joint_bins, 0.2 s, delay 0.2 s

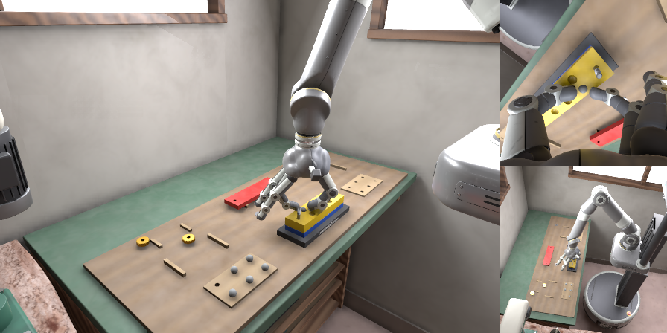R joints 0 39 15 127 -37 21 -11, 457 96 67, 0 0 -100, 67 75 0, 19, tips 0 -23 157, 30 109 169, 0 20 160, -30 112 167. Torso joints 824. Base. Camera -1 708 516, 67 -62 -40, -68 -73 0

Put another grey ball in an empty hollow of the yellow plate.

128 119 142 129 126 142 134 33 128 128 128 128 129 127 128 128 128 128 129 127 128 128 128 128
